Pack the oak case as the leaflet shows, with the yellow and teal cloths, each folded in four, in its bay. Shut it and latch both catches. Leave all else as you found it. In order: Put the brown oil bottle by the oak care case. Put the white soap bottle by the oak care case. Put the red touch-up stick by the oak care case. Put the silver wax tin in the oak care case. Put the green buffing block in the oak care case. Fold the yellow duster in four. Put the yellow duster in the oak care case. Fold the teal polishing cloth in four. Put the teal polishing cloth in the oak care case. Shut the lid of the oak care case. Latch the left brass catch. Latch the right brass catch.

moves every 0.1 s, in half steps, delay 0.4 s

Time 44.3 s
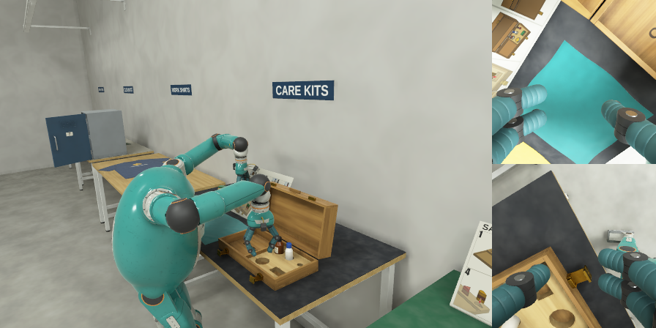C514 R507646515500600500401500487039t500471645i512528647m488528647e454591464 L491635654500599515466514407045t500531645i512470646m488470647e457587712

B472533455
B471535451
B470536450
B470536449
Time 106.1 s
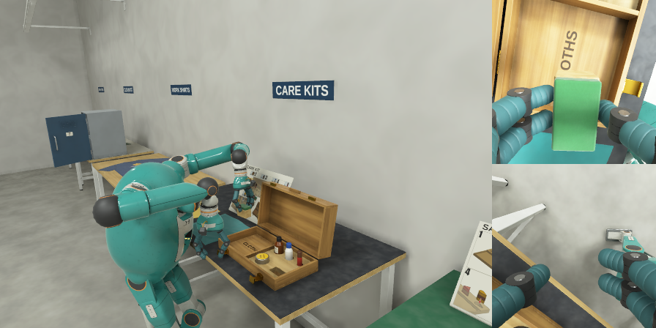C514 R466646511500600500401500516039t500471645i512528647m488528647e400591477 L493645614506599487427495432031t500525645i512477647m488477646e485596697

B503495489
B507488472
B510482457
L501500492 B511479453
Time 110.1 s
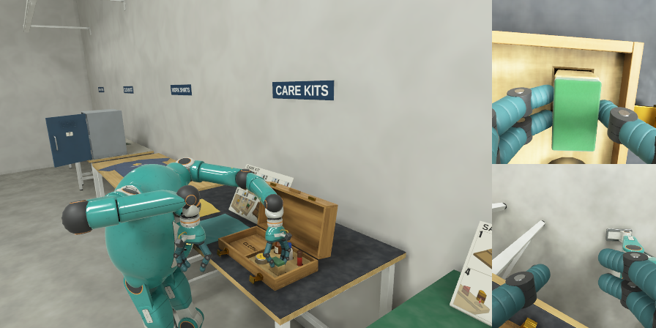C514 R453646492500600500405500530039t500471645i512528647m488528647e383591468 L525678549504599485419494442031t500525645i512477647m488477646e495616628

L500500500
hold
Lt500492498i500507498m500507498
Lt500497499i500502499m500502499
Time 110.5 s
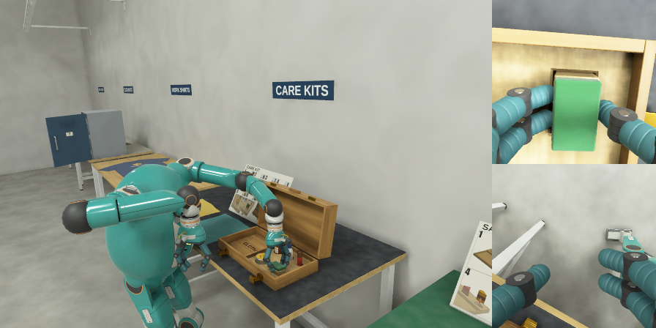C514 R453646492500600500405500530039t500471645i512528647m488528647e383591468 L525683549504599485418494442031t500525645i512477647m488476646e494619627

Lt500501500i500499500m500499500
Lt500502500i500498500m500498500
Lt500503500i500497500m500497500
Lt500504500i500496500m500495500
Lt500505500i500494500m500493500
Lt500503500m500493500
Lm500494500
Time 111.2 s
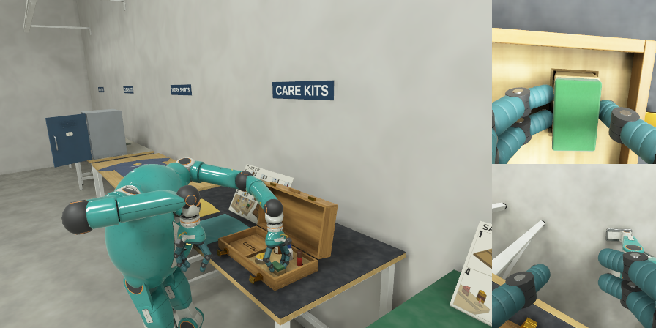C514 R453646492500600500405500530039t500471645i512528647m488528647e383591468 L525683549504599485418494442035t500527645i512476647m488475646e494619627

hold
L500496500m500497501
L500480500
L500456500m500500501
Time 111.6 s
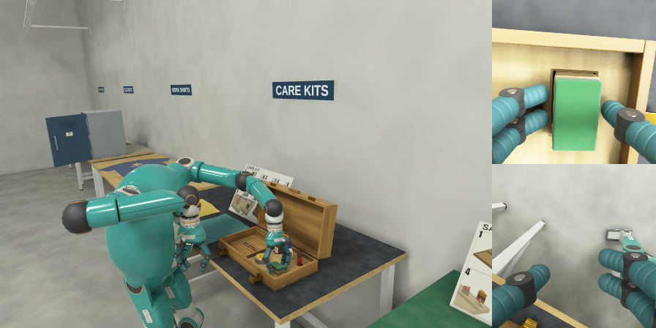C514 R453646492500600500405500530039t500471645i512528647m488528647e383591468 L525683549504599485418494442044t500532645i512471647m488470646e494619627

L500432500m500502500
L500418500m500503500
L498408507501494502500
L489404518501484504500
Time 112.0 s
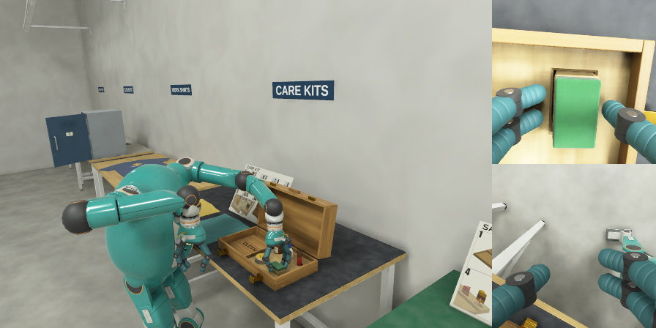C514 R453646492500600500405500530039t500471645i512528647m488528647e383591468 L525681549504599485418494442047t500532645i512469647m488466647e495618628

L474420541502464506500
L463442561503446510500
L459458572505438511500
L456464571505436511500
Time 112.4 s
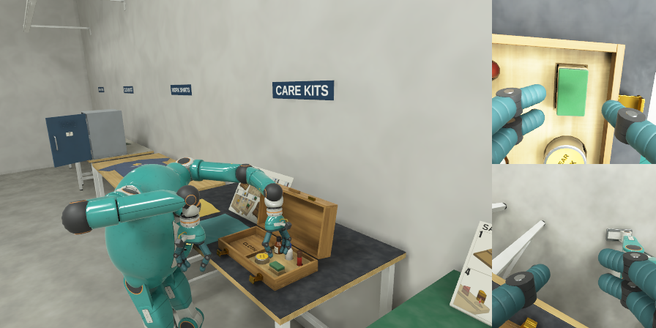C514 R453646492500600500405500530039t500471645i512528647m488528647e383591468 L524664550504599485420494441046t500532645i512469647m488468647e496609629

L455468569505436509500
L455468569505436509500
L456468571505436509500
L456468571505436509500
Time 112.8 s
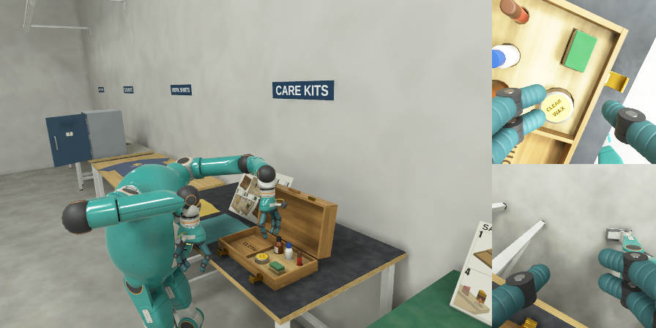C514 R453646492500600500405500530039t500471645i512528647m488528647e383591468 L517650561503599487445491417046t500532645i512469647m488469647e499601641

L456470571504436507500
L459470566504438507500
L466476554504450505500
L476482538503464503500
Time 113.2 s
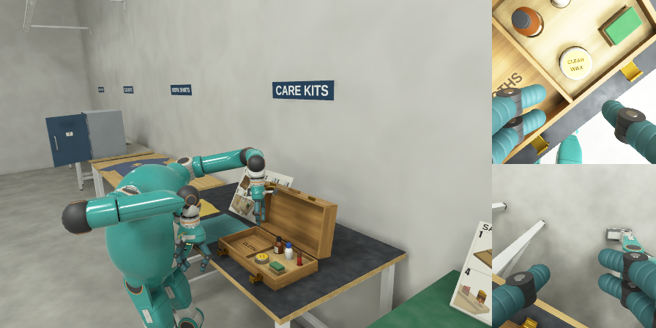C514 R453646492500600500405500530039t500471645i512528647m488528647e383591468 L508643577502600491491491401046t500532645i512469647m488469647e500595656

L487490520503480503500
L496498507
hold
hold
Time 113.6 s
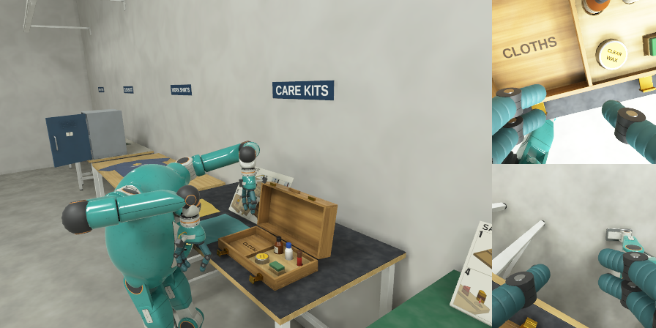C514 R453646492500600500405500530039t500471645i512528647m488528647e383591468 L499637591502600494534493406046t500532645i512469647m488469647e498590669

hold
B498502505
B496506513
B492511522
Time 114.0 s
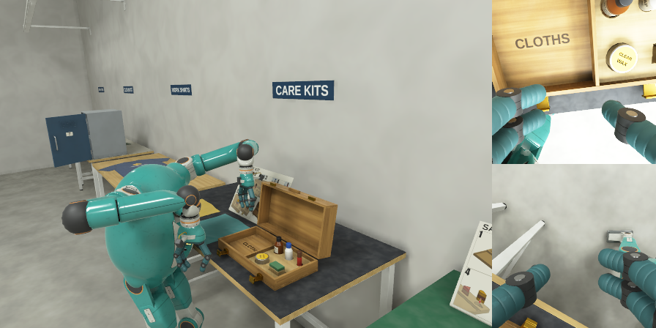C514 R453646492500600500405500530039t500471645i512528647m488528647e383591468 L497635594501600495542495409046t500532645i512469647m488469647e498589671

B489515531
B486518539
B483522547
B480525554
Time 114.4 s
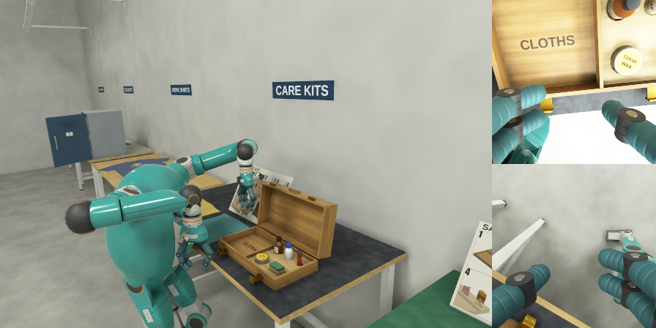C514 R455646495500600501404500528039t500471645i512528647m488528647e385591469 L497636598501600495544495410046t500532645i512469647m488469647e496589674

B478528561
B476530566
B474532571
B473533575
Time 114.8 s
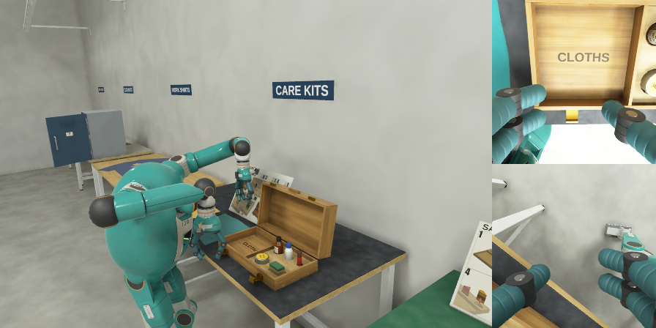C514 R465646513500600500401500515039t500471645i512528647m488528647e397591477 L493636621501600495555495417046t500532645i512469647m488469647e484589694

B472535577
B471536579
B470536580
B470535579
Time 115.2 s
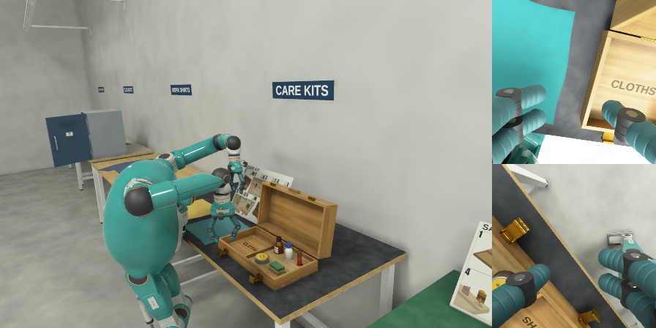C514 R475646545500600500400500495039t500471645i512528647m488528647e415591495 L481636656502600496571495430046t500532645i512469647m488469647e458589724

L499498498 B471534577
B473533575
B474532571
B476531567
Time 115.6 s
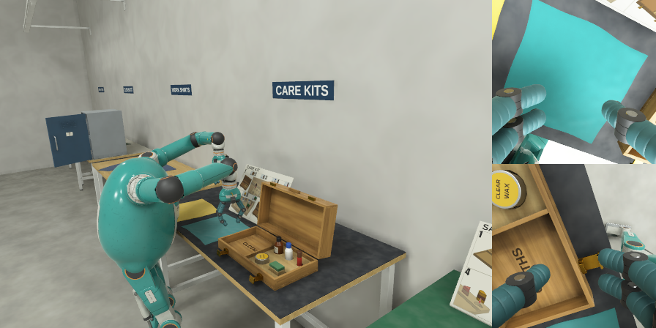C514 R479646584500600500404500471039t500471645i512528647m488528647e433591521 L458636694503600496586495449046t500532645i512469647m488469647e420589754

B478528562
B480525555
B483522548
B486518540
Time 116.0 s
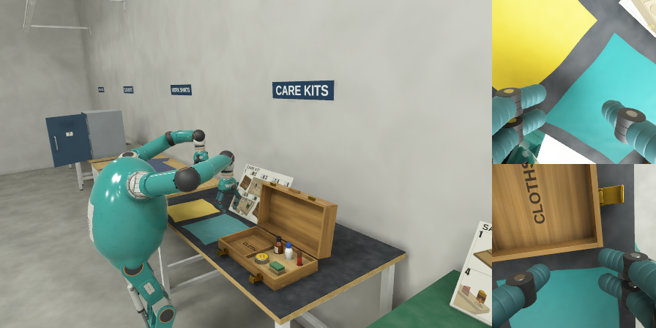C514 R473646620500600500413500450039t500471645i512528647m488528647e443591549 L429635722504600497595495469046t500532645i512469647m488469647e378589773

B489515532
B492511522
B495506513
B498502505
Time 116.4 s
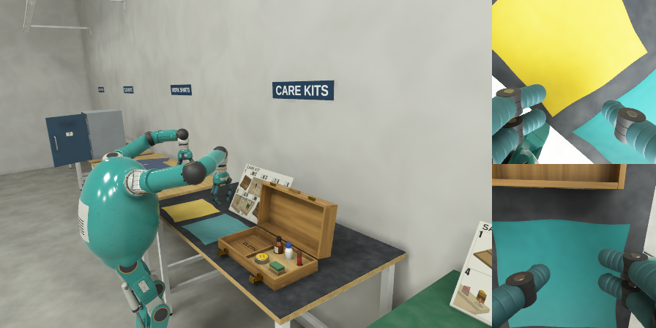C514 R465646644500600500422500437039t500471645i512528647m488528647e446591571 L405635738505600498599495485046t500532645i512469647m488469647e344589780

hold
hold
hold
hold
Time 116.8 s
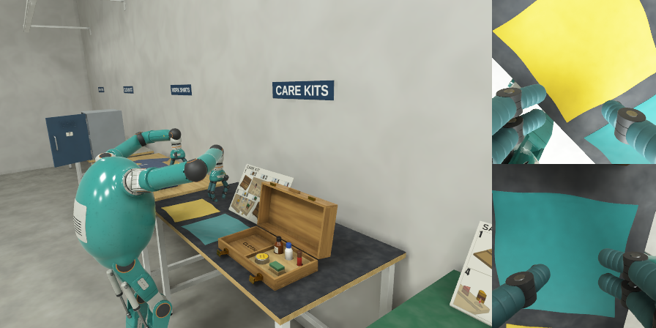C514 R460646653500600500426500433039t500471645i512528647m488528647e446591580 L395635743505600498599495491046t500532645i512469647m488469647e329589782

hold
hold
R497500503500498500500 L504502501500502500500t500499500i500501500m500502500
R479500522500490500500 L524510512503516497500t500498500i500502500
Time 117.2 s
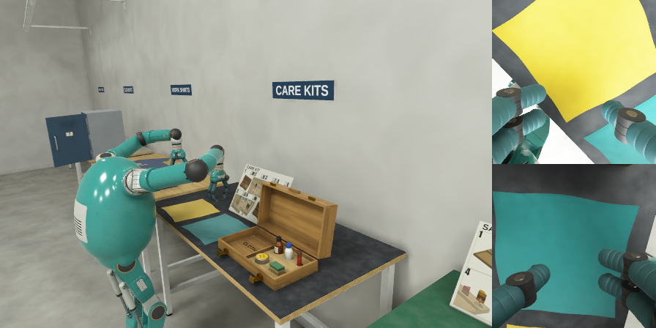C514 R461646653500600500426500433039t500471645i512528647m488528647e446591580 L396635743505600498599495491046t500532645i512469647m488469647e329589782

R457502545500478500500 L547518523506532497500t500494499i500505499m500505499
R437504569500468500500 L569526532507548496500t500498500i500502500m500502500
R423504584500460500500 L582530539510556493500t500494499i500505499m500506499
R416504591500456500500 L587534542513560493500t500501500i500499500m500499500
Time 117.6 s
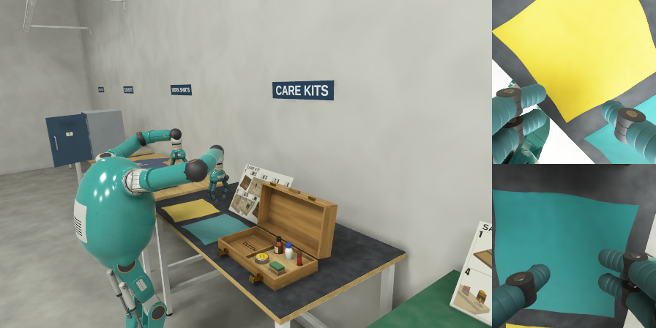C514 R460646654500600500427500432039t500471645i512528647m488528647e446591580 L396636743505600498599495489045t500531645i512469647m488469647e329589782

R413504594500456500500e534516615 L587534542514562494500i500499500m500499500
R412504593501456501500 L587534542513560495500m500498500
R413504591501456501500 L586532540513558495500
R413506591500456500500 L573528534513550495500
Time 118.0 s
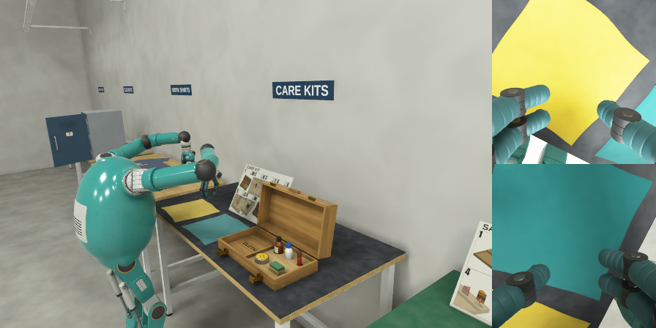C514 R446647669500600500447500415039t500471645i512528647m488528647e454595593 L412641750508600502588494454036t500527645i512473646m488474646e337594779

R415506593500456500500 L553520526510538496500
R413504591501454501500 L529508513506520497500
R412504593501454501500 L509504505
R413504591501456501500
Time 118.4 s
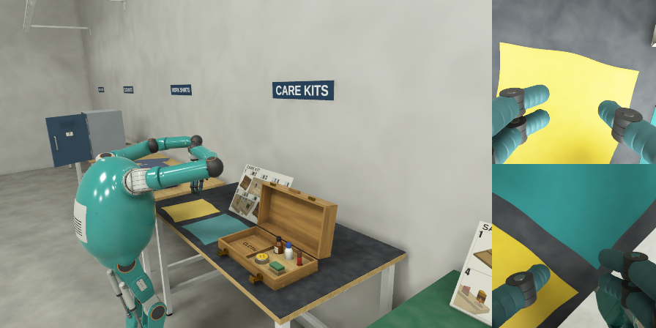C514 R427648690500600500478500403039t500471645i512528647m488528647e459598620 L430649759512599506560498420040t500529645i512472646m488472646e349599772

R413506591500456500500
R415506590501456499500
R419504585503460500500
R435504568501468501500
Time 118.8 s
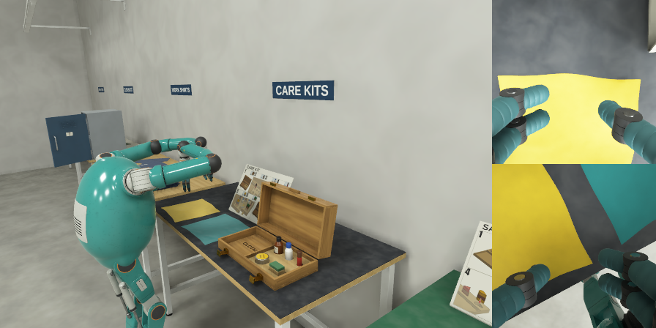C514 R409649710500600499512499401039t500471645i512528647m488528647e455601649 L436650762514599508549500413040t500529645i512472646m488472646e354600769

R455504548501476501500
R477502525503486500500
R493500507
hold
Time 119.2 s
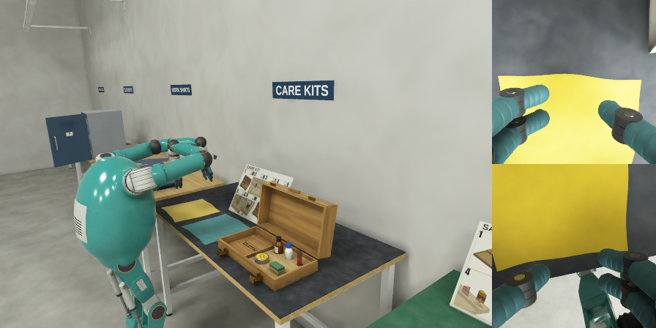C514 R391650730500600499542499409039t500471645i512528647m488528647e441601673 L436650762514599508549500413040t500529645i512472646m488472646e354600769

hold
R496526496 L499528499499500504500
R490558493 L494558497496500507500
R486586492499500501500 L493586496496500510500
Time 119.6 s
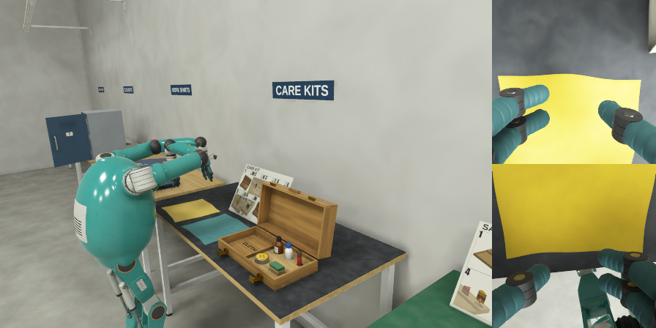C514 R387650734500600500550500413039t500471645i512528647m488528647e435601679 L436650762514599508549500413040t500529645i512472646m488472646e353600769

R484598490 L493596496495500511500
R483606489499500499500 L491608492493500513500
R483604489 L490606493493498513500
R486594492 L493594496496500510500
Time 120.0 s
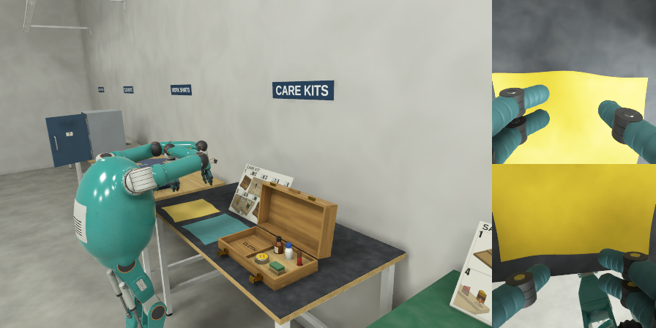C514 R385659733500600500549500413039t500471645i512528647m488528647e436605679 L435659761511599506549500413040t500529645i512472646m488472646e354604769

R491582495 L494582497497500506500
R497560497 L499558499
R499538499 L500538500
R500516500 L501516499
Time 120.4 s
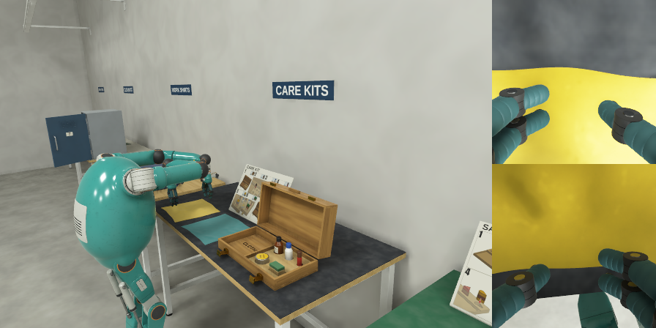C514 R382681731501600499549499413039t500471645i512528647m488528647e434617680 L433681760501600502550501413040t500529645i512472646m488472646e357615766

L499508499
Lt500501501
Li500500501
hold
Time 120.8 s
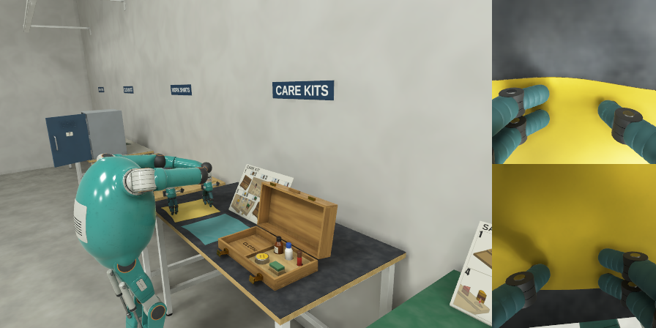C514 R381693731501600499549499413039t500471645i512528647m488528647e433625680 L433692760500600502550502413040t500529645i512472646m488472646e359622763

hold
R501504501 Li500501501m500500501
R501506501 Lt500502501
Rt500499501
hold
Lt500502501
hold
Rt500503500i500496500m500496500 Lt500497501i500505500m500505500
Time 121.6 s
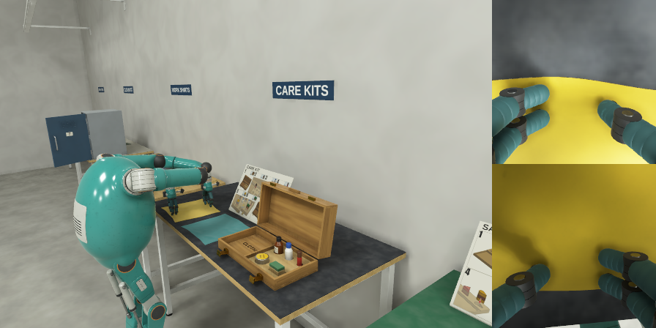C514 R381693731501600499549499413039t500472645i512528647m488528646e433625680 L433692760500600502550502413039t500528645i512472647m488472647e359622763

Rt500505500i500495500 L499506499t500495500i500506500m500506500
R500504500m500495500 L499504499t500495500
Rt500505500i500495500m500496500 Lt500494500i500505500m500506500
Rt500505500i500495500m500496500 Lt500495500i500505500m500506500
Ri500495500m500496500 Lt500495500i500505500m500506500
Rt500504500i500495500m500496500 Lt500495500i500505500m500506500
Rt500504500i500495500m500496500 Lt500495500i500505500m500506500
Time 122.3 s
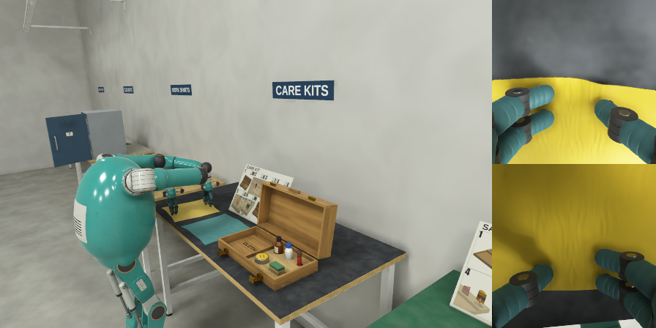C514 R381693731500600499549499413032t500475645i512524647m488525646e433625680 L433692760500600501549501413031t500525646i512477647m488477647e359622764

Rt500504500i500495500m500496500 L499504501t500495500i500505500m500506500
Rt500504500i500495500m500496500 Lt500495500i500505500m500506500
Rt500504500i500495500m500496500 L499504501t500495500i500505500m500506500
Rt500504500i500495500m500496500 Lt500495500i500505500m500506500
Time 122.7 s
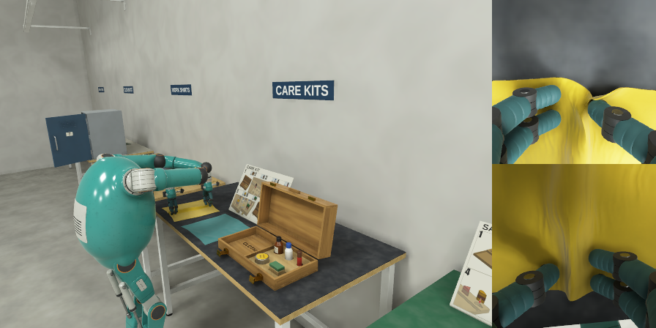C514 R381693731501600499549499413023t500480645i512519647m488520646e433625680 L433692760500600501549501413020t500520645i512482647m488482647e359622764

Rt500504501i500495500m500496501 Lt500495500i500505500m500506500
Rt500504501i500495500m500496501 Lt500495500i500505500m500507499
Rt500504500i500495500m500496500 Lt500495500i500505500m500507499
Rt500505500i500495500m500495500 Lt500494500i500505500m500507499
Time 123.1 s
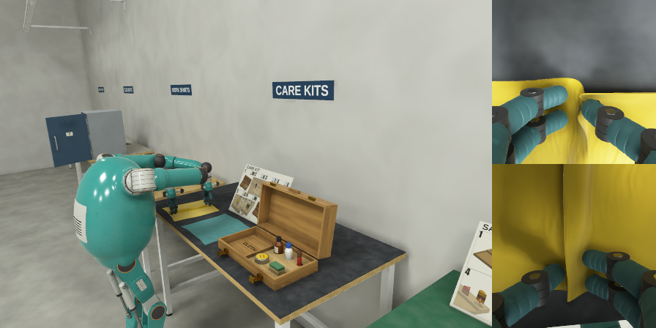C514 R381693731501600499549499413014t500484645i512514647m488516646e433625680 L433692760500600502549501413010t500514646i512487647m488488647e359622764

Rt500505500i500494500m500495500 Lt500494500i500506500m500506500
Rt500505500i500494500m500495500 Lt500499499i500507499m500506499
R501504499t500500499i500493500m500494500 Lt500496499i500503499m500504499
R500504500499500501500t500500499i500497499m500494499 L499504501t500491497i500507497m500507497
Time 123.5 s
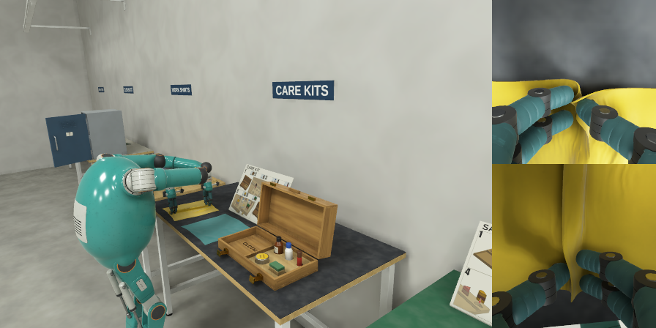C514 R381693731501600499549499413004t500489646i512509647m488511647e433625680 L433692760500600502549501413000t500510646i512492647m488494647e359622764

R501502501m500493499 Lt500486495i500509496m500509496
Ri500497498m500495499 L499502501t500484493i500511495m500512494
R500500500t500507497i500493497m500496498 L499500501t500485493
R500496500t500511495i500490496m500493496 L499496501
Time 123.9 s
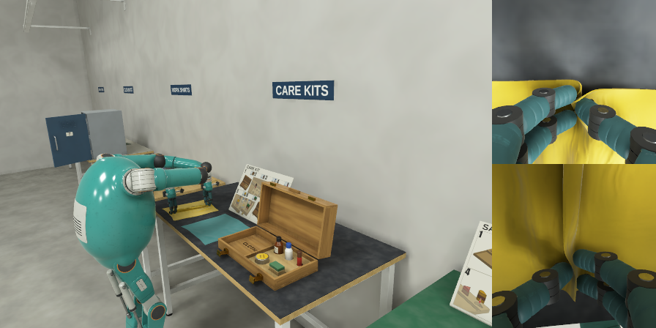C514 R381692731501600499549499413001t500490647i512507648m488508647e433625680 L432691760500600502549501413000t500510647i512494648m488495648e359622764

R500494500t500514494i500488495m500491495 L499492501
R500488500 L501488501
R500484500t500512495 L500484500
R500482500i500491496m500491496 L500482500
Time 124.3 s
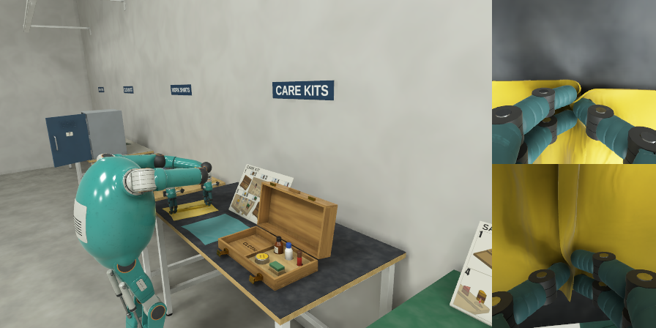C514 R381692731500600499549499413000t500488646i512505647m488505647e433625680 L433691760500600501549501413000t500508647i512494648m488496648e359622764

R500482500 L500482500
L500490500
hold
hold
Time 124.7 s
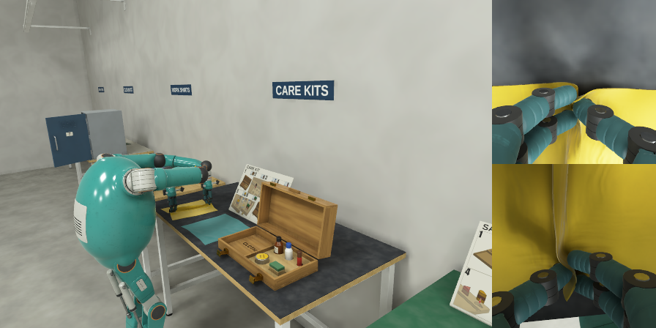C514 R381690731500600499549499413000t500490646i512503647m488505647e434624680 L433689760500600502550501413000t500508647i512494648m488496648e358621764

R497500500
hold
R500500500 L500500500
hold
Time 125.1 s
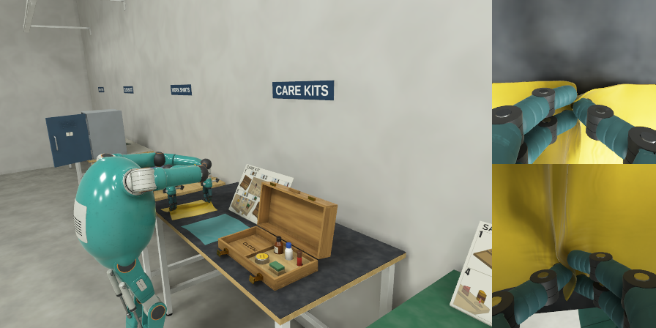C514 R381687731500600499549499413000t500490646i512503647m488505647e434622680 L432686760500600501550501413000t500508647i512494648m488496648e358619765

R504492493 L504492493
R511476483 L509476481501500496500
R518460473 L516460471504500493500
R520450464 L519450466504500493500
R523444461 L522444460504500490500
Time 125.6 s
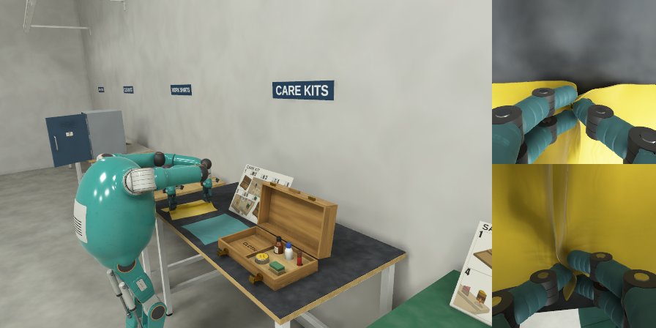C514 R381687731500600499549499413000t500490646i512503647m488505647e434622680 L432686760500600501550501413000t500508647i512494648m488496648e358619765

R524442460500500500500 L523442458504500490500
R523442461 L523442461504500490500
R524444460 L523444461504500490500
R520450464 L520450464504500493500
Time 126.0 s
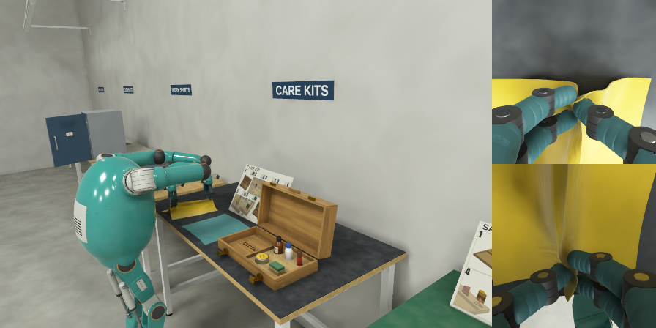C514 R384679725500600499549499413000t500490646i512503647m488505647e439618676 L435678755504600504550501413000t500508647i512494648m488496648e359615764

R516460471 L516458471503500494500
R511474483500500503500 L509474481501500496500
L504490493
R500498500
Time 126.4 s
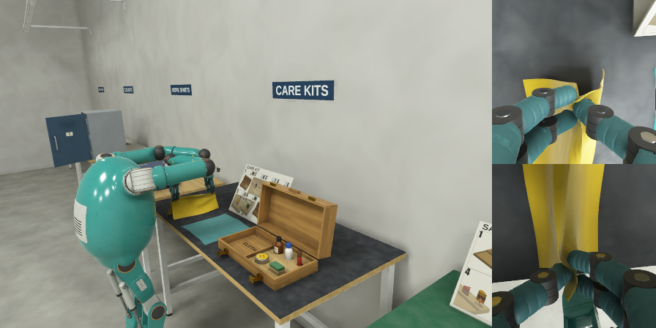C514 R389667717500600500549500413000t500490646i512503647m488505647e445610668 L440665746512599507550500413000t500508647i512494648m488496648e361608762

R500500500499500499500
R500500500
hold
hold
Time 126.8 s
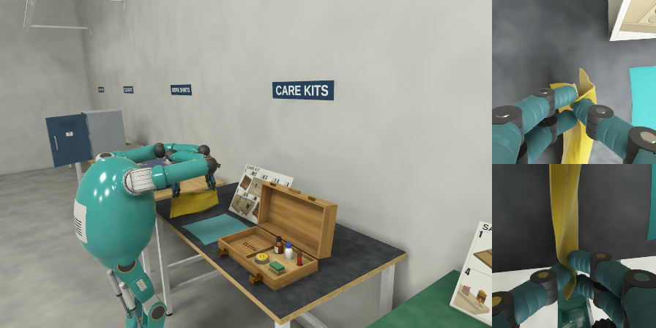C514 R392660712499600500549501413000t500490646i512503647m488505647e448607664 L443659741515599508550500413000t500508647i512494648m488496648e363604760

hold
hold
hold
hold
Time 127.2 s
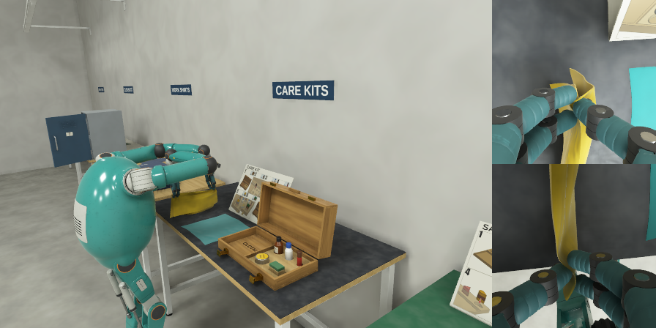C514 R392660712500600500549500413000t500490646i512503647m488505647e448607664 L443659741515599508549500413000t500508647i512494648m488496648e363604760

hold
hold
hold
hold
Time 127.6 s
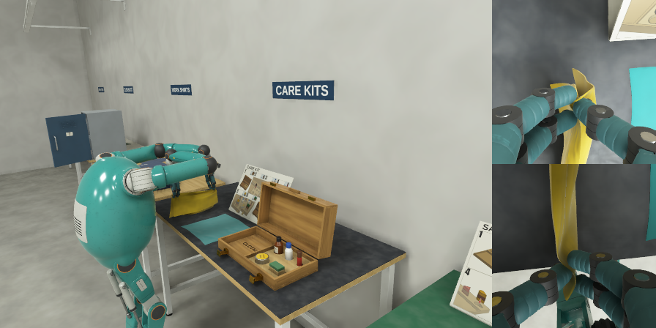C514 R392660712500600500549500413000t500490646i512503647m488505647e448607664 L443659741515599508550500413000t500508647i512494648m488496648e363604760

hold
hold
R497502503 L499502504
R488512519499500499500 L489512520497500500500
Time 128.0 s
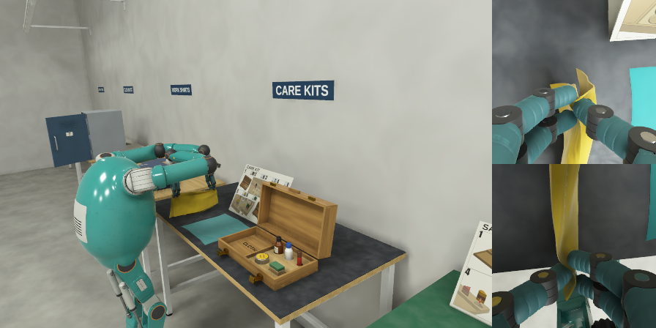C514 R392660712500600500549500413000t500490646i512503647m488505647e448607664 L443659741515599508550500413000t500508647i512494648m488496648e363604760

R478524537497500497500 L478524537494500500500
R470532549494500497500 L470532549493500499500
R469534553494500497500 L469534553493500499500
R469538550493500496500 L470538552490502499500
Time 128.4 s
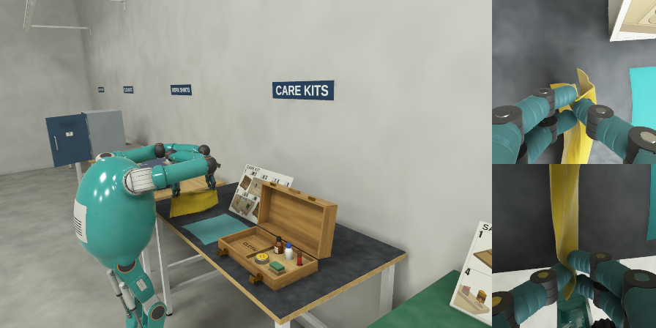C514 R392661713500600500549500413000t500490646i512503647m488505647e448607664 L443659742515599508550500413000t500508647i512494648m488496648e363604760

R470540549491500495500 L471542547489502497500
R471544547490500493500 L471544547487500496500
R471546547488500492500 L473544549486500495500
R471546547488498492500 L473546549487502493500
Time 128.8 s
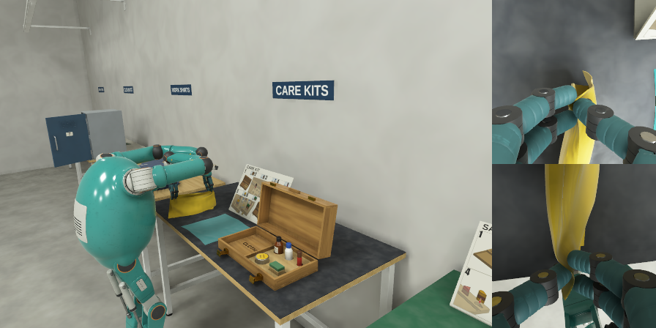C514 R386667722502600496549495413000t500490646i512503647m488505647e440610675 L437666751515599504550496413000t500508647i512494648m488496648e356609768

R471546547488498492500 L471548547487502493500
R473546546488500492500 L473546546486500495500
R473546546490500493500 L473544546486500495500
R474542542491500495500 L476542543489500495500
